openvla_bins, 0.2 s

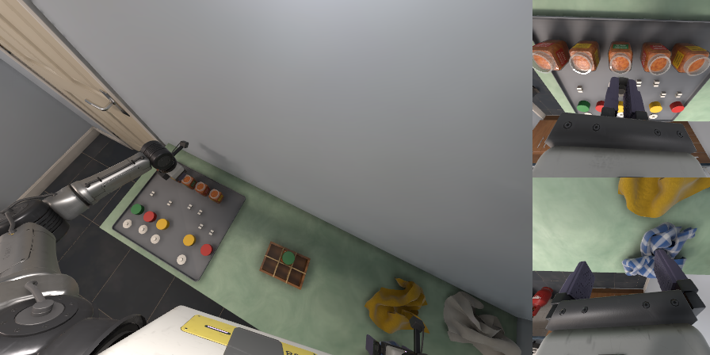R 357 507 567, 0 36 93, 97 24 -9, 94. L -360 -11 797, 0 37 93, 80 56 -22, 12. Base. Head 15 69. Camera 883, 0 -36 -93

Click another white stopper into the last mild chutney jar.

128 128 128 128 128 128 255 129 127 137 128 126 124 0 128 128 128 128 128
